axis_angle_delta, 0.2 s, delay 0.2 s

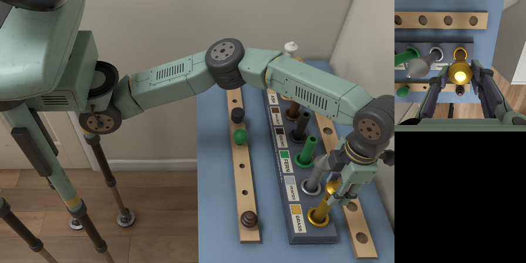R 800 -245 199, 0 0 -100, 0 -100 0, 43. Base. Camera 475 -631 901, 1 62 -78, 100 -1 0

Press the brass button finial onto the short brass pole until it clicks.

position: 0.0 0.0 -1.1; rotation: -0.18 -0.96 -0.23 0.1; gripper: 3.1
base: 0.0 0.0 0.0
